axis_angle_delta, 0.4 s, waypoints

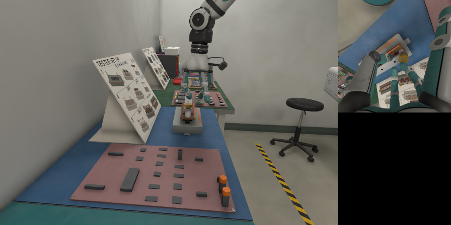R 571 -18 131, 4 3 -100, 95 31 5, 25, tips 0 -21 147, 113 -36 129, 12 17 147, -12 16 147, -113 -37 129. Camera 358 720 322, 37 -87 -32, -92 -40 2

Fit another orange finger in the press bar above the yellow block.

position: -6.5 12.5 -1.4; rotation: -0.50 0.80 0.33 1.3; gripper: 2.5; thumb: 0.0 -0.1 0.0; index: 0.0 0.0 0.0; middle: 0.0 0.0 0.0; ring: 0.0 0.0 0.0; little: 0.1 0.0 0.1
